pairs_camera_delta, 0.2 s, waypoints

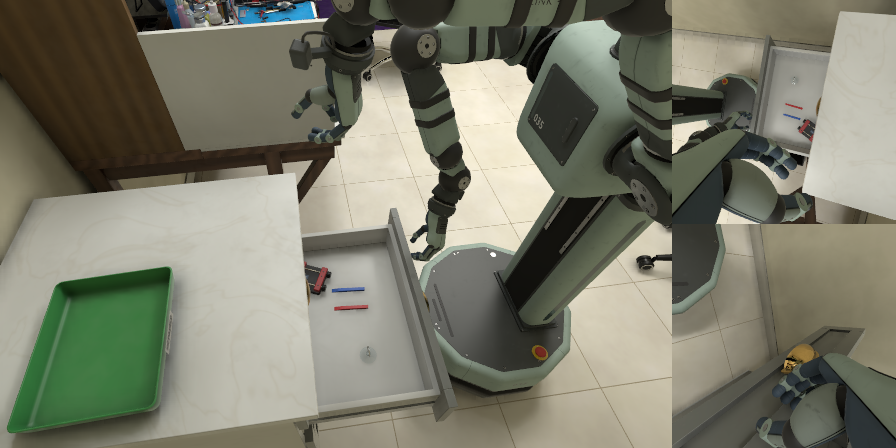R 203 59 944, -55 43 72, 21 90 -38, 25, tips 13 20 104, 17 56 105, 4 59 105, -10 61 102. L -42 -149 551, -71 16 68, -61 -62 -49, 26, tips 13 -20 105, 20 -58 105, 5 -58 105, -8 -34 55. Camera 851, -1 -62 -78

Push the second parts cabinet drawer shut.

R: position x=-36 y=+4 z=-3 rotation rx=-1.1 ry=+2.4 rz=+1.7 grip=+4 thumb thumb_x=-1 thumb_y=-2 thumb_z=+0 index index_x=+1 index_y=+6 index_z=+1 middle middle_x=+0 middle_y=+2 middle_z=+0 ring ring_x=-1 ring_y=+0 ring_z=+0 | L: position x=+0 y=+0 z=+0 rotation rx=-0.5 ry=+0.3 rz=+0.3 grip=+1 thumb thumb_x=+0 thumb_y=+0 thumb_z=+0 index index_x=+0 index_y=+0 index_z=+0 middle middle_x=+0 middle_y=+0 middle_z=+0 ring ring_x=+0 ring_y=+0 ring_z=+0
